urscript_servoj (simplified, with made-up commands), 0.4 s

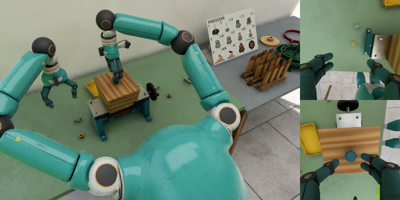R joints 151 38 -78 68 118 -107 -111, 497 18 297, -1 -1 -100, -100 1 1, 47, tips 0 -33 145, 12 32 147, -12 31 146. L joints 150 80 -90 96 -62 104 -42, 488 249 262, 0 0 -100, -3 -100 0, 75, tips 0 47 146, 12 -45 147, -12 -46 147. Torso joints 330. Base. Camera -280 277 921, 62 -35 -70, -49 -87 -1
right: servoj([2.6317, 0.6553, -1.3630, 1.1883, 2.0651, -1.8739, -1.9405])
right: rq_move(160)
right: set_thumb([0.000, -0.033, 0.145])
right: set_index([0.012, 0.032, 0.147])
right: set_middle([-0.012, 0.031, 0.146])
left: servoj([2.6203, 1.4008, -1.5633, 1.6818, -1.0755, 1.8228, -0.7279])
left: rq_move(103)
left: set_thumb([0.000, 0.047, 0.146])
left: set_index([0.012, -0.045, 0.147])
left: set_middle([-0.012, -0.046, 0.147])
set_torso([0.330])
set_base([0.000, 0.000, 0.0000])

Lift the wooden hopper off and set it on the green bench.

right: servoj([2.5669, 0.6885, -1.3597, 1.3116, 2.0284, -1.8025, -1.8942])
right: rq_move(186)
right: set_thumb([0.000, -0.025, 0.145])
right: set_index([0.012, 0.024, 0.147])
right: set_middle([-0.012, 0.025, 0.146])
left: servoj([2.6213, 1.4009, -1.5624, 1.6779, -1.0756, 1.8260, -0.7300])
left: rq_move(101)
left: set_index([0.012, -0.046, 0.147])
set_base([0.000, 0.000, 0.0001])
